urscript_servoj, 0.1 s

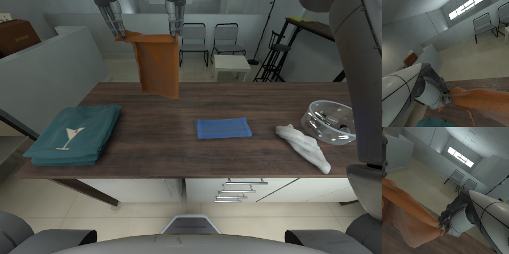R joints 124 28 -104 49 -72 61 -134, 764 72 1242, 7 8 -99, 100 4 8, 0, tips 17 40 134, 25 55 136, 4 52 135, -11 51 131. L joints 130 57 -124 67 -79 64 -117, 762 280 1242, 11 -3 -99, -84 -54 -8, 0, tips 16 -38 135, 25 -54 136, 8 -55 138, -11 -51 131. Torso joints 683. Base. Head 0 49. Camera 135 2 1379, 66 0 -75, 0 -100 0
servoj([2.1578, 0.4942, -1.8077, 0.8592, -1.2557, 1.0657, -2.3427]) # right
rq_move(255) # right
set_thumb([0.017, 0.040, 0.134]) # right
set_index([0.025, 0.055, 0.136]) # right
set_middle([0.004, 0.052, 0.135]) # right
set_ring([-0.011, 0.051, 0.131]) # right
servoj([2.2672, 0.9951, -2.1561, 1.1751, -1.3703, 1.1153, -2.0349]) # left
rq_move(255) # left
set_thumb([0.016, -0.038, 0.135]) # left
set_index([0.025, -0.054, 0.136]) # left
set_middle([0.008, -0.055, 0.138]) # left
set_ring([-0.011, -0.051, 0.131]) # left
set_torso([0.683])
set_base([0.000, 0.000, 0.0000])
set_head([0.0007, 0.8493])

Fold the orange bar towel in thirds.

servoj([2.1477, 0.4873, -1.8083, 0.8487, -1.2585, 1.0587, -2.3478]) # right
set_thumb([0.023, 0.082, 0.112]) # right
set_index([0.019, 0.030, 0.123]) # right
set_middle([0.006, 0.041, 0.128]) # right
servoj([2.2662, 0.9387, -2.1845, 1.1322, -1.3814, 1.1748, -1.9264]) # left
set_thumb([0.022, -0.084, 0.111]) # left
set_index([0.018, -0.029, 0.123]) # left
set_middle([0.005, -0.039, 0.128]) # left
set_base([0.000, 0.000, -0.0001])
set_head([0.0018, 0.8486])
